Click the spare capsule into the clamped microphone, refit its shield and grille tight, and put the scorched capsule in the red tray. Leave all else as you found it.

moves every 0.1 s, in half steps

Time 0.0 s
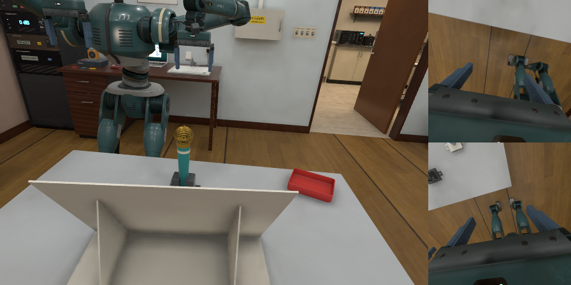C526 R381528468499600500401499512110e314483499 L479545489501600501401501512110e521495551

hold
B501501500
B503504500
B506509501
B508513502
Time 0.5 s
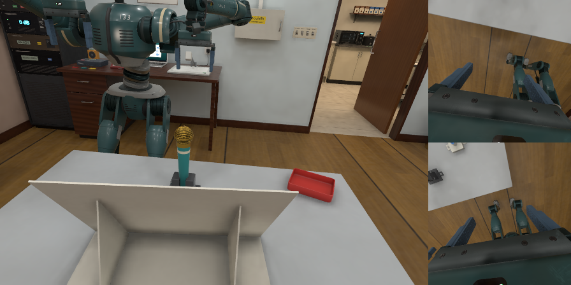C526 R383527466499600500401499512110e316483497 L481545488501600500401501511110e523495550

B511517502
B514520502
B516524502
B518527502
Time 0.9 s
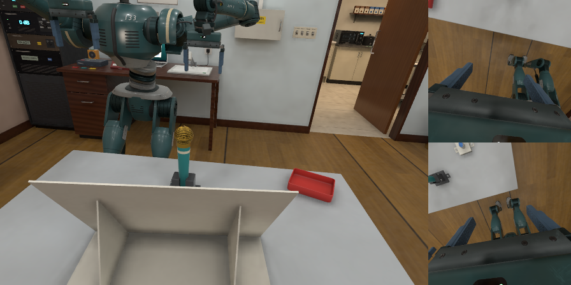C526 R392528459499600500401499511110e324483490 L489545482501600501401501511110e531495544

B520530503
B522532503
B523534503
B524535503
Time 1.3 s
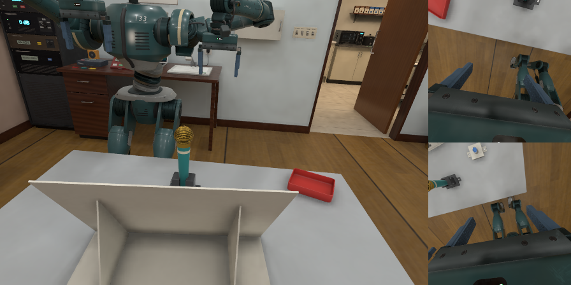C526 R406528448499600500401499510110e338483478 L503545471501600501400501510110e544495534

B524536504
B525537504
B525537504
B524536503
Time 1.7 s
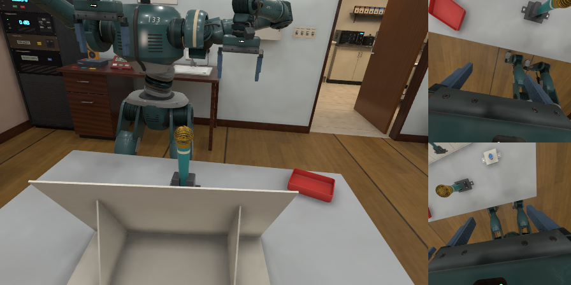C526 R423528435499600500400499509110e354483464 L520545460501600501400501509110e560495522

B523535503
B523534503
B522532504
B520530503
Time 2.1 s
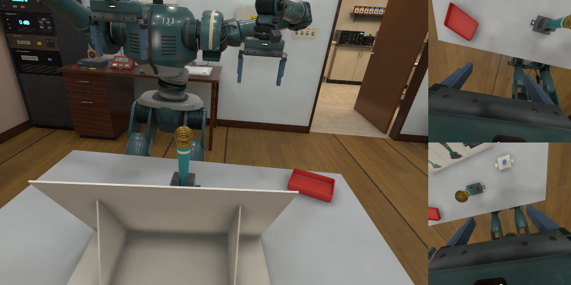C526 R438528424499600500400499508110e369483452 L535545449501600501400501508110e574495512

B518528503
B516525502
B514521502
B512517502
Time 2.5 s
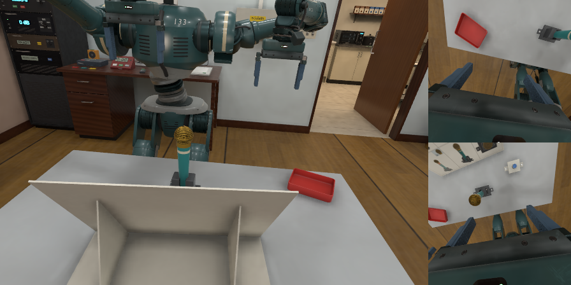C526 R450528415499600500400499507110e381483443 L546545441500600501400500507110e585495505

B509513501
B506509501
B504505501
hold
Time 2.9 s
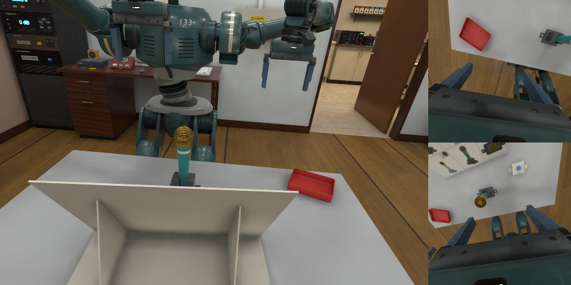C526 R454528412499600500400499507110e385483440 L550545439501600501400500507110e589495502

hold
hold
hold
hold
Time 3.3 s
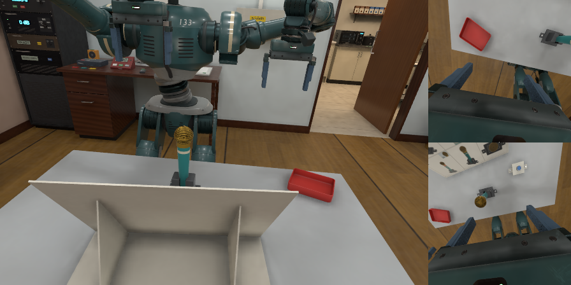C526 R454527412499600500400499507110e385483440 L550545438501600501400501507110e589495502

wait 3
L500502500
L501504499500498503500e501506501
L500506497500496506500e504516502
L499508496500496506500e507522499
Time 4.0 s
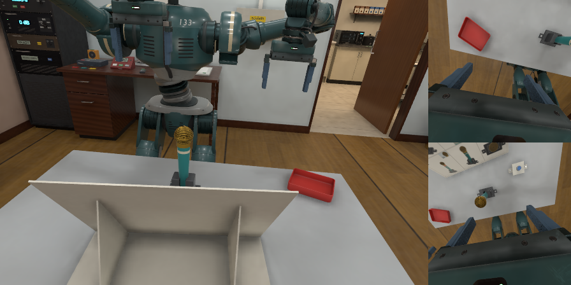C526 R454528412499600500400499507110e385483440 L550546438499600501400499506110e589496502

L499512496500496506500e507524499
L497514494500494508500e507528499
L495516491498494510500e507536496
L490518490498496510500e506536492
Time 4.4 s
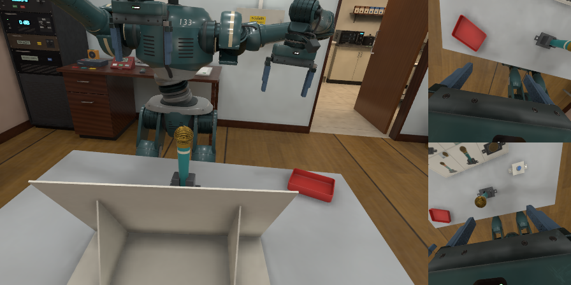C526 R454528412499600500400499507110e385483439 L550549437492600500400492501110e591503502

L488518487501496510500e506534486
L482518484501496510500e505534479
L479520481501498510500e504536472
L477518478501500507500e502532468
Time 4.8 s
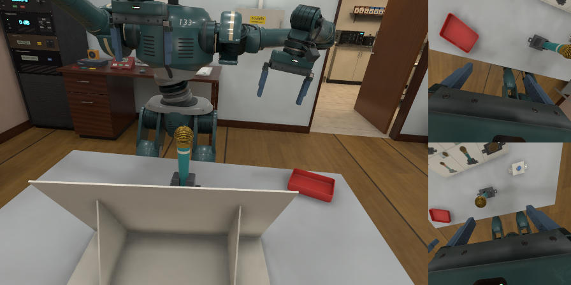C526 R454527412499600500400499507110e385483440 L546552434485599500401485499110e592511497

L474516478500502506500e501526463
L471514478501504504500
L472510477501504501500
Re500500500 L472508477501504499500e494508459
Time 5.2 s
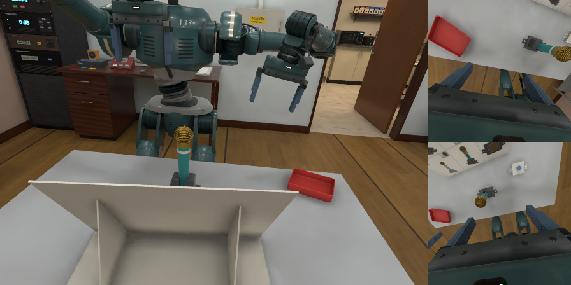C526 R454528412499600500400499507110e385483440 L540556428482598502402482501110e591517488

L474506478500504497500e493498460
Re500498500 L472504474499506493500e490492454
Re500502500 L478502477500506492500e490488457
L486498480499504490500e488484467
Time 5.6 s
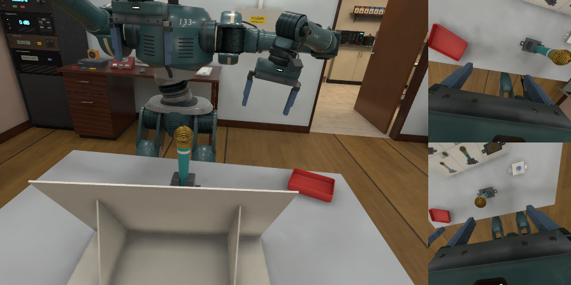C526 R454528412499600500400499507110e385483439 L535557424486599502401485505110e589515479

L489496483499502490500e490484469
L493496484499502490500e489482474
L496496484499502490500e492478480
L498494486497500491500e491480481
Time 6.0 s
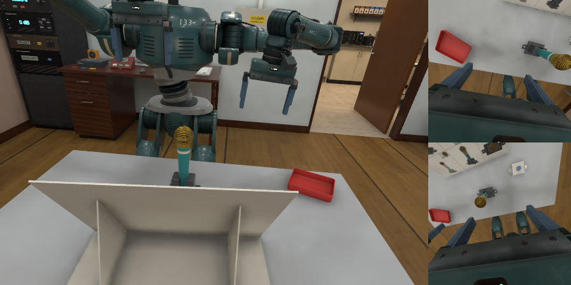C526 R454528412499600500400499507110e385483439 L533556419494600502400494507110e587511473

L499494490497500491500e495482489
L500496494499500493500
L502498496499500496500
hold
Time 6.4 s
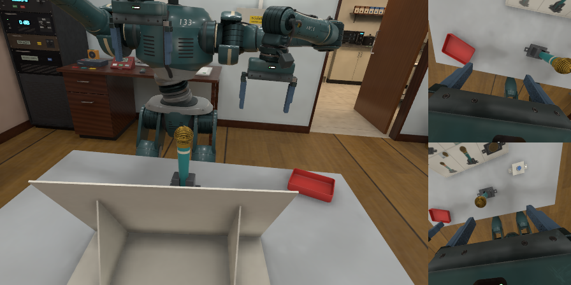C526 R454528412499600500400499507110e385483439 L533555417500600500400500506110e586508470

hold
R500502500500506500475
R506506500500542500500 L499498499
R514514500500580500500
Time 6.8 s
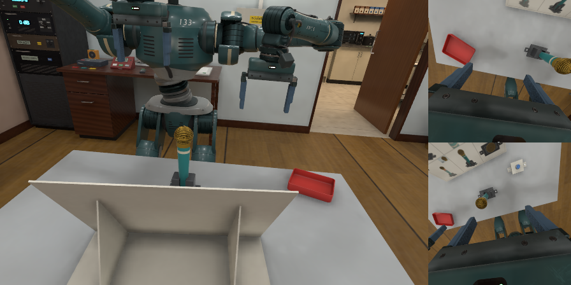C526 R454528412499600500402499521100e385483440 L533555417500600500400500507110e586508470

R525524504500594500500e520486503 L500500500
R534534504501596499500e527486502
R542544504501598499500
R551552504500598500500
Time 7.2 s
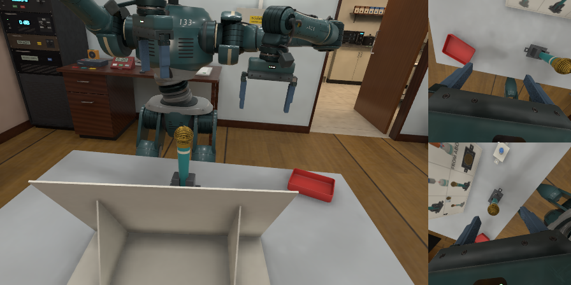C526 R461536413500600501442499581085e391480440 L533555417500600500400500507110e586508470

R555560506500598500500
R552562506500596500500
R547564506500598500500
R537562504499598499500e542502501
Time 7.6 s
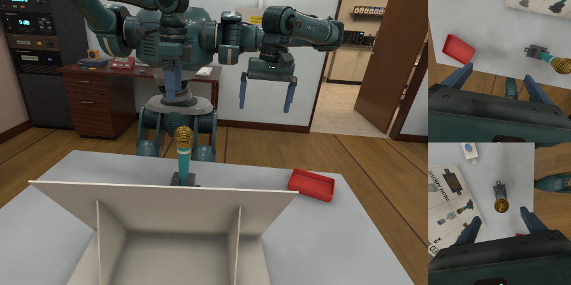C526 R473549414499600501513499599085e403482438 L533555417500600500400500507110e586508470

R527558502499598499500e537498504
R518550502500600500500e531498504
R511542500501598499500e524496505
R506534500500598500500
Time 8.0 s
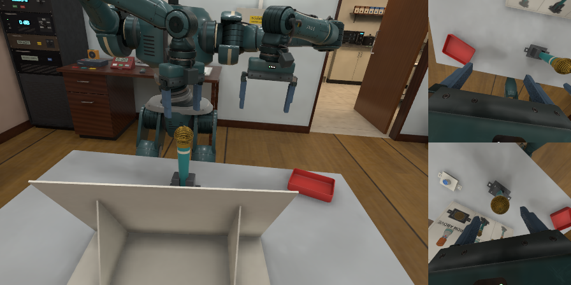C526 R477561414500600500578500562085e410482439 L533555417500600500400500507110e586508470

R503524500500596500500
R501516501500590500500
R500508500500556500500
hold
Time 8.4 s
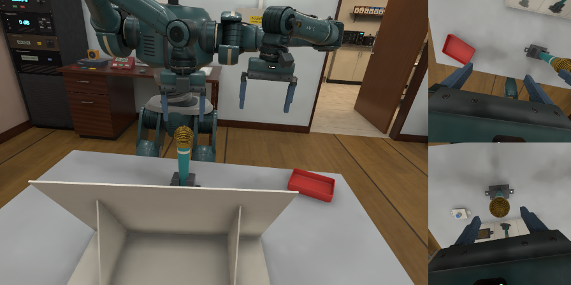C526 R478565414500600500600500509085e414479441 L533555417500600500400500507110e586508470

R500500500500502500500
hold
hold
R500508500500538500500
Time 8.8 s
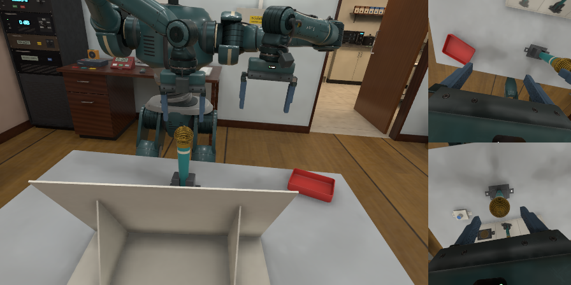C526 R477565414500600500600500505085e414479441 L533555417500600500400500507110e586508470

R500518500500576500485e507504499
R500530500501586501500e500520489
R499538499501588499500e499528484
R500542497500590500500e499532484
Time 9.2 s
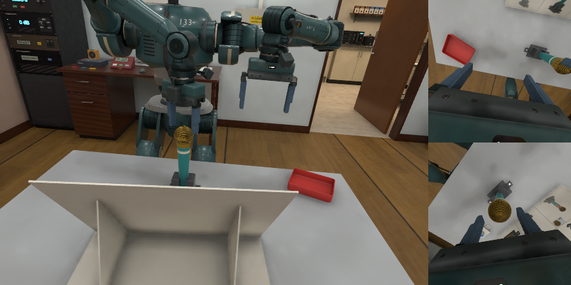C526 R477572414500600500579500438070e415483439 L533555417500600500400500507110e586508470

R500540500500588500500e500530486
R501536501500588500500
R500532500500588500500
R500524500500588500500
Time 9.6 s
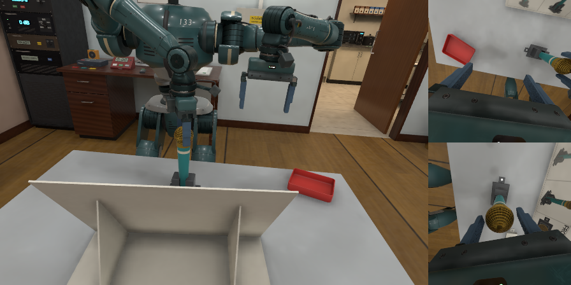C526 R477580414500600500522500402070e417486438 L533555417500600500400500507110e586508470

R500514500501582499460
R499506499501550499460
R500502500500516500460
R500500500501502501460
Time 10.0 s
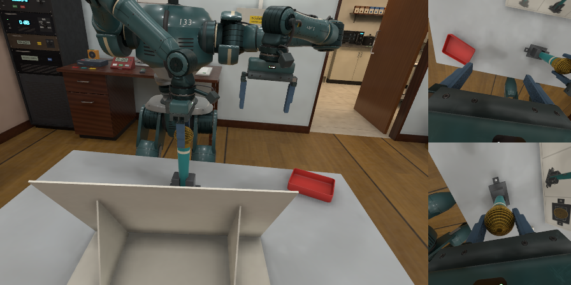C526 R477581414500600500491500400054e420485439 L533555417500600500400500507110e586508470

R500500500500500500490
R500500500500500500490
R500500500500500500490
hold
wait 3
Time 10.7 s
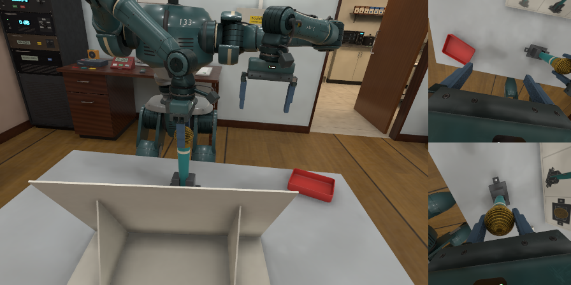C526 R477581414500600500491500400053e420485439 L533555417500600500400500507110e586508470

R500500500500454500500
R500498500500408500500
R500498500499394499500e468536478
R500498500499392499500
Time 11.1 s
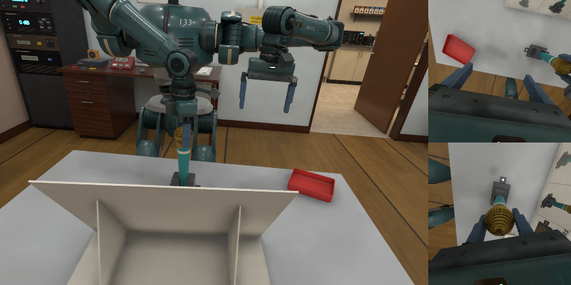C526 R477582414500600500545500411053e416490436 L533555417500600500400500507110e586508470

R500498500499392499500
R500498500497392500500
R500496500499394499500
R500496500499392499500
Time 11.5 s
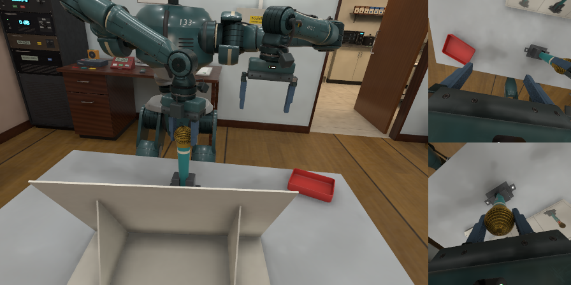C526 R478582414499600500596501473053e412495434 L533555417500600500400500507110e586508470

R499496499499394499500
R499496499500394497500
R499496499500394497500
R499496499500394497500
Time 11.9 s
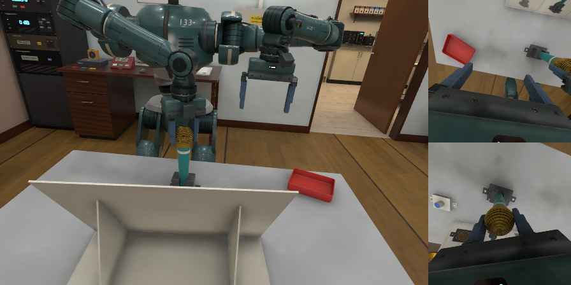C526 R478581414499600500585501552053e410500432 L533555417500600500400500507110e586508470

R499496499500394497500
R497496500500394497500
R497496500499392499500
R496494498500392500500
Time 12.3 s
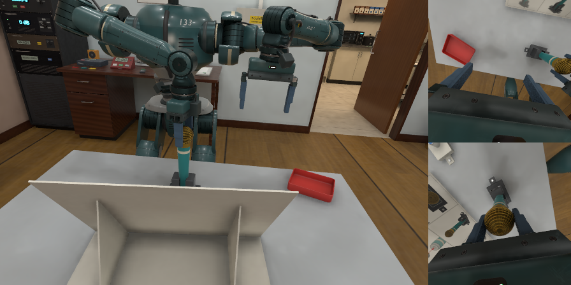C526 R478581414500600500519500598053e408504431 L533555417500600500400500507110e586508470

R496494498500392500500
R497494497500392500500e494502500
R497494497500394500500
R497494497497394500500
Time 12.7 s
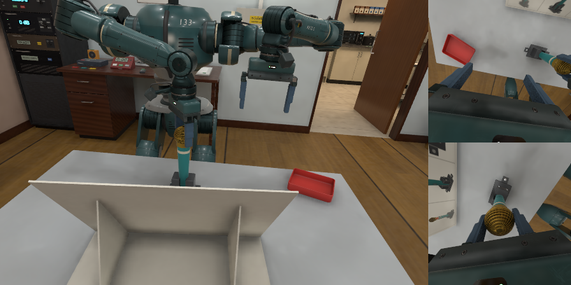C526 R478581415500600501441500580053e407506431 L533555417500600500400500507110e586508470

R496494496497394500500
R496494496497392500500
R496494496499394499500
R497494497499394499500
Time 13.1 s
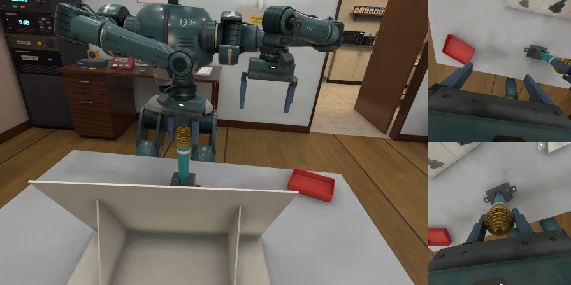C526 R478581415500600501401499511053e406509431 L533555417500600500400500507110e586508470

R497494497499392499500
R499492496499392499500
R499492496499394499500
R499492496499402499500
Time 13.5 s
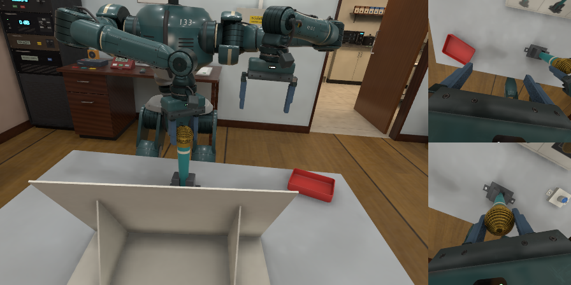C526 R478581415499600500425500434053e406511430 L533555417500600500400500507110e586508470

R499492496499440499500
hold
hold
hold
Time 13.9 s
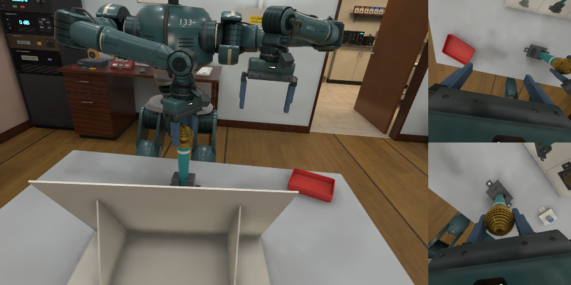C526 R478581415500600500445500416053e406512430 L533555417500600500400500507110e586508470

R499492496500500500510
hold
hold
hold
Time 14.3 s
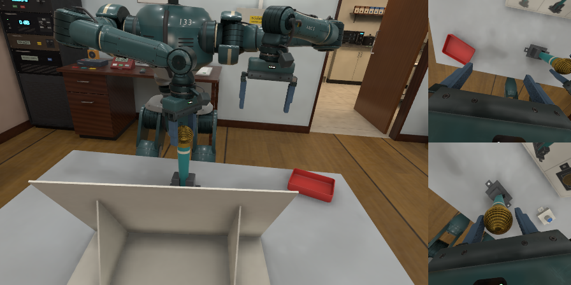C526 R477580414500600500446500416063e406511430 L533555417500600500400500507110e586508470

R501502501500526500500
R500502503500568500500e499490501
R499500501500596500500
R500500500501604499500
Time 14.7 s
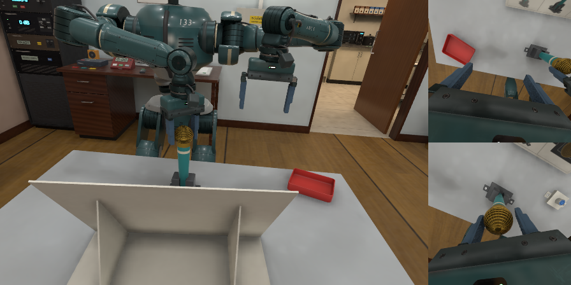C526 R477580414499600500415499448063e406510430 L533555417500600500400500507110e586508470

R503502500501604499500
R500500500500606500500
R500500500500606500500e504486502
R500500500501606499500
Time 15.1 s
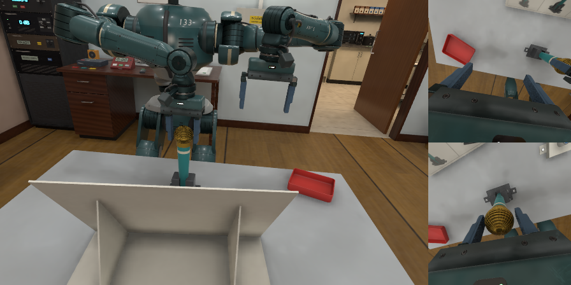C526 R477581414500600500403500526063e406508431 L533555417500600500400500507110e586508470

R501500501501604499500
R500500500501604501500
R501500501501604501500
R501500501500606500500
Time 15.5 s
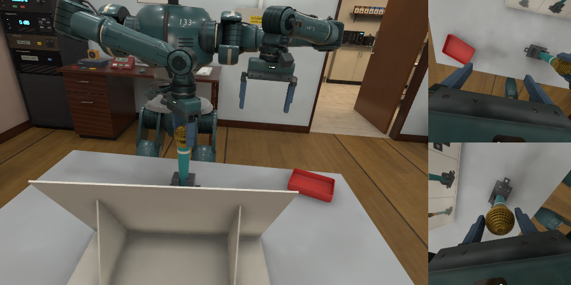C526 R478581414500600500443500582063e407506431 L533555417500600500400500507110e586508470

R500500500500604500500e506482503
R500500500501604499500
R503500500501604499500
R501502501500604500500
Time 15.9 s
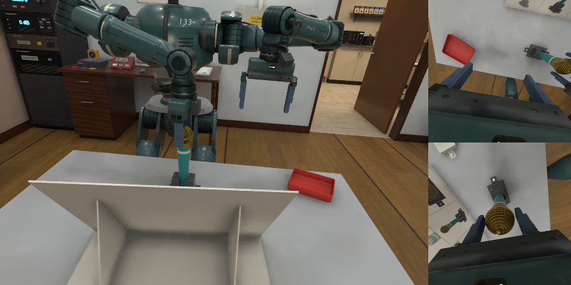C526 R478581414500600500520500598063e408503432 L533555417500600500400500507110e586508470

R500500500500604500500
R500500500500606500500
R500500500503604500500e511480506
R500500500503604500500
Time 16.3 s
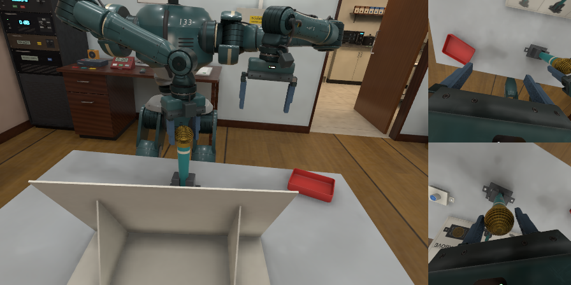C526 R478581414500600500589500545063e410499432 L533555417500600500400500507110e586508470

R500500500500606500500
R501500501500604500500
R501500501501578501500
R501500499500538500500
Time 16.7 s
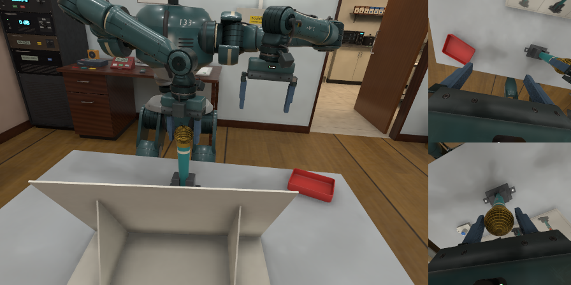C526 R478581414500600500596500474063e412496434 L533555417500600500400500507110e586508470

hold
hold
R500500500500498500460
R500500500501498501460
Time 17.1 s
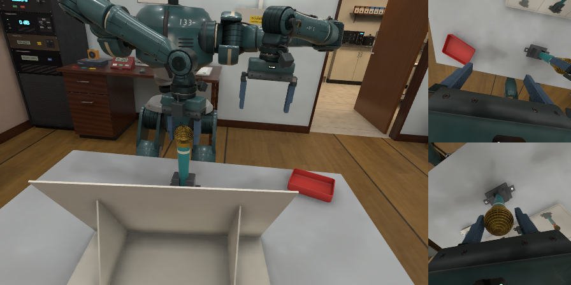C526 R478581414500600500595500469061e412495434 L533555417500600500400500507110e586508470

R500500500501500501460
R503500500499500499460
R503500500499500499490
R503500500500500500490
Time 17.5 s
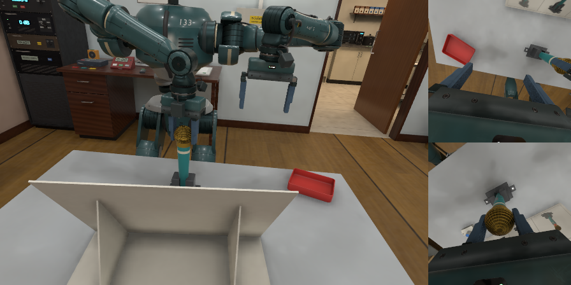C526 R478581414500600500595500469053e412495434 L533555417500600500400500507110e586508470

R503500500500476500490
R503498500500432500500
R503498500499404499500
R503498500499394499500
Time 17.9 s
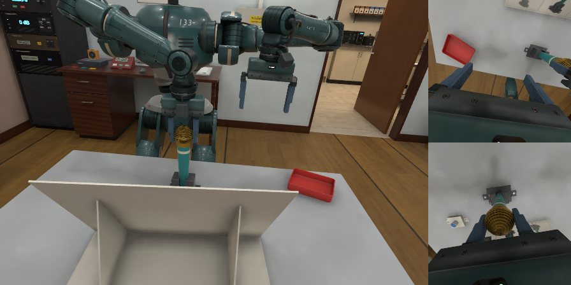C526 R478581414500600500599500513053e410498433 L533555417500600500400500507110e586508470

R503498500500394500500
R503498500500396500500
R503498500499394499500
R503496500499394499500
